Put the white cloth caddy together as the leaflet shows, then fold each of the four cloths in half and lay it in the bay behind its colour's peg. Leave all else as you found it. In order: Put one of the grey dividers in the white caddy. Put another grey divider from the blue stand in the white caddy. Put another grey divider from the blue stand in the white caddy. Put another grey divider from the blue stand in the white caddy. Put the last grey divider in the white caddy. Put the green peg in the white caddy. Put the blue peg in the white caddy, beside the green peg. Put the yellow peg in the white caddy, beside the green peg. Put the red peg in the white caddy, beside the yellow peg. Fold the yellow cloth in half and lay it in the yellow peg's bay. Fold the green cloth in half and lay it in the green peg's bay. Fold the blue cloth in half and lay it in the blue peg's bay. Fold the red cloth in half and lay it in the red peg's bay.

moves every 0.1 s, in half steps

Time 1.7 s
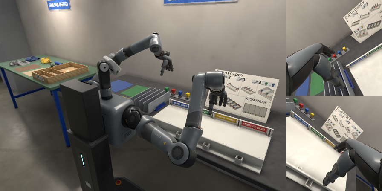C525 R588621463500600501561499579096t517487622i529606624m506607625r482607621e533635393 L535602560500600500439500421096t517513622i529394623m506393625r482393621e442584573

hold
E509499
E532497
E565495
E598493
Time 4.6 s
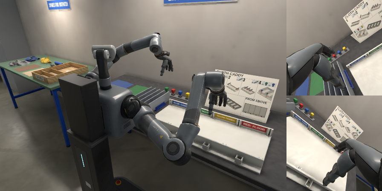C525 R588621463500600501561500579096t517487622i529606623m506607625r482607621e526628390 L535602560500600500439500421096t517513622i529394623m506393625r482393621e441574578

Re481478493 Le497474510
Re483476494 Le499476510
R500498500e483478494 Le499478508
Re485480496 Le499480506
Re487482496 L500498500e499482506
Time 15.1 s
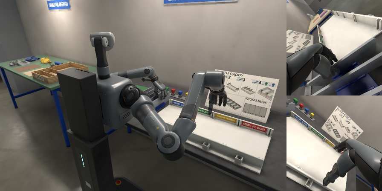C525 R588621464500600500562500579096t517487622i529606623m506607625r482607621e520619388 L525661577500600500422500563022t516472624i525434625m506434624r486433621e420624591

L500512500
L500512500
L500510500
L500508500
L500506500
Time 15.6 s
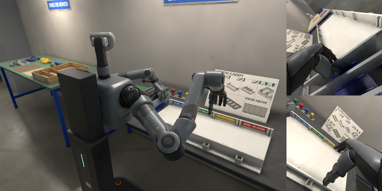C525 R588621463500600500562500579096t517487622i529606623m506607625r482607621e520619388 L525664577500600500422500563022t516472624i525434625m506434624r486433621e420625591

hold
hold
hold
Lt500495500i500505500m500504500r500505500
L498498502
Lt500495500i500505500m500505500r501506500
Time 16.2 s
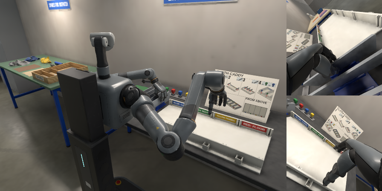C525 R588621463500600501562500579096t517487622i529606623m506607625r482607621e520619388 L525664578500600500422500563014t517468624i525438625m506437624r486438621e420625591

L498500502500502500500t500495500i500505500m500505500r501506500
Lt500496500i500505500m500505500r501506500
Lt500495500i500505500m500505500r501506500
Lt500495500i499505500m500505500r501506500
Lt501500500i499506500m500505500r500501499
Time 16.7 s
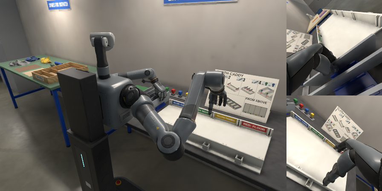C525 R588621463500600501562500579096t517487622i529606623m506607625r482607621e520619388 L525664578500600500423500564003t516464624i524444625m506444625r487445622e420625591

Lt501497499i500502499m500501500r500502499
Lt502484494i499507497m500502498r500503499
Lt503470488i499513494m500505497r500504499
Lt505464482i499518491m500509495r500506498
Lt505466483i498519491
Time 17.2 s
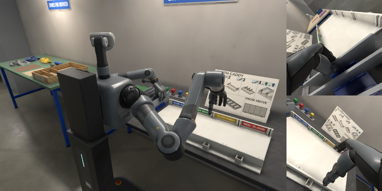C525 R588621463500600501562500579096t517487622i529606623m506607625r482607621e520619388 L525664578500600500423500564000t516462623i524445625m506445624r487446622e420625591

Lm500510495r501507497
L500498500
L500492500
L500482500
L498474500500498500500
L498468498
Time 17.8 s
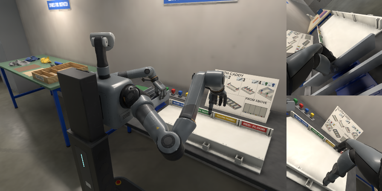C525 R588621464500600500562500579096t517487622i529606623m506607625r482607621e520619388 L525661578500600500423500563000t516462623i524446625m506445624r487446621e420624591

L500462498
L500456500
L500454500
L500458498
L499462494
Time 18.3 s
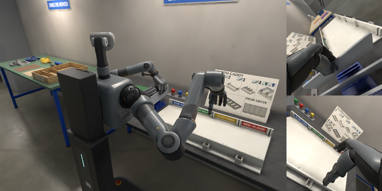C525 R588621464500600500562500579096t517487622i529606623m506607625r482607621e520619388 L525649577500600500423500563000t516462623i524445625m506446624r487447621e421619593

L499468490498498500500
L499478478
L499488468e500490502
L499494462
L498496458i498520490m500508496
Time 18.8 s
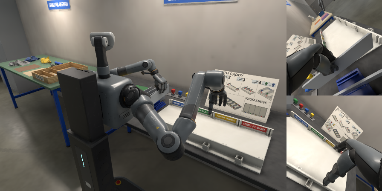C525 R588621464500600501562500579096t517487622i529606623m506607625r482607621e520619388 L525645570500600500422500562000t516462623i524445625m506446624r487447621e421617593

L498500458
L498500458
L498500456
L498498456
L498498458
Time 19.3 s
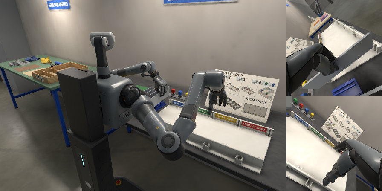C525 R588621463500600500562500579096t517487622i529606623m506607625r482607621e520619388 L524645558500600500422500562000t516462623i524445625m506446624r487447621e422618593

L498500460
L499506468
L499510478
L498510486
L499510492
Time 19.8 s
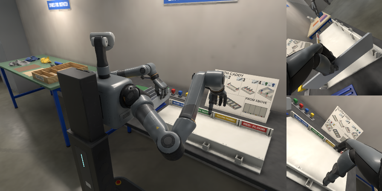C525 R588621463500600500562500579096t517487622i529606623m506607625r482607621e520619388 L524647551500600500422500563000t516462623i524445625m506446624r487447621e423620592

hold
hold
hold
L500500500
L500504500500504500500
L500506500500506498500
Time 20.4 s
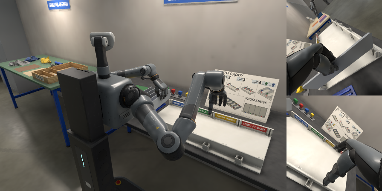C525 R588621463500600500562500579096t517487622i529606623m506607625r482607621e520619388 L524648551500600499423501564000t516462623i524445625m506446624r487447621e424621592

L500506500500508498500
L500504502500508498500
L500504502498506498500
L500506500498504500500
L500506500500502500500
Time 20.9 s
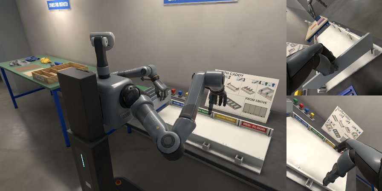C525 R588621464500600500562500579096t517487622i529606623m506607625r482607621e520619388 L524650551501600498427502568000t516462623i524445625m506446624r487447621e424622591

L500506500
L500508500
L500510500
L500510500
L500508500
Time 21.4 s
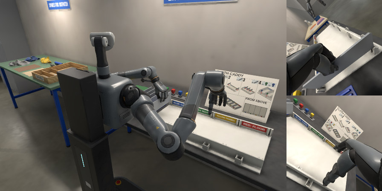C525 R588621464500600500562500579096t517487622i529606623m506607625r482607621e520619388 L524653551501600499427502568000t516462623i524445625m506446624r487447621e423623591

L500508500
L500508500
L500508500
L500506500
hold
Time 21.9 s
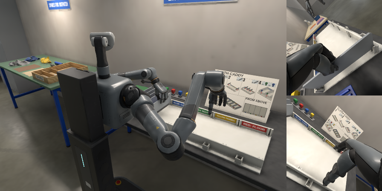C525 R588621464500600500562500579096t517487622i529606623m506607625r482607621e520619388 L524655551501600498427502568000t516462623i524445625m506446624r487447621e423624591

hold
Lt505467484i498521490r501507497
hold
L498500498
L498504498
L500506500
L500508500
L500508500
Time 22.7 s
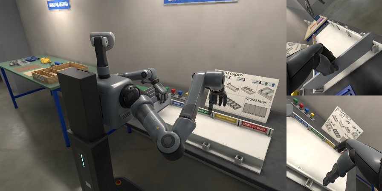C525 R588621464500600500562500579096t517487622i529606623m506607625r482607621e520619388 L524656551501600498427502568000t516462623i524445625m506446624r487447621e423625590

L500508500
L500508500
L500508500
L500508500
L500508498
